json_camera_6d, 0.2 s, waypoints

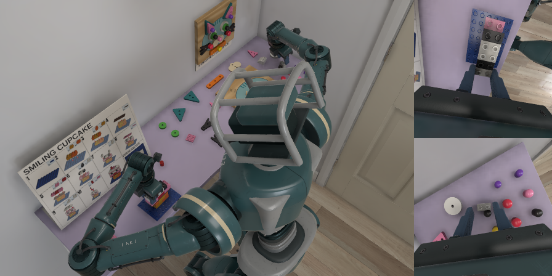R 343 -358 1839, 31 38 87, 55 68 -49, 39. L -197 199 1380, 0 59 81, 77 51 -37, 30. Base. Camera 1322, 0 -59 -81
{"right": {"position": [0.343, -0.358, 1.839], "rotation": [0.778, -0.628, -0.002, 0.548, 0.680, -0.487], "gripper": 0.039}, "left": {"position": [-0.197, 0.199, 1.380], "rotation": [0.634, -0.621, 0.461, 0.773, 0.513, -0.373], "gripper": 0.030}, "base": [0.000, 0.000, 0.000]}

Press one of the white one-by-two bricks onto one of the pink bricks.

{"right": {"position": [0.340, -0.352, 1.844], "rotation": [0.809, -0.586, -0.033, 0.492, 0.708, -0.507], "gripper": 0.039}, "left": {"position": [-0.197, 0.201, 1.382], "rotation": [0.633, -0.621, 0.462, 0.774, 0.506, -0.380], "gripper": 0.000}, "base": [0.000, 0.000, 0.000]}
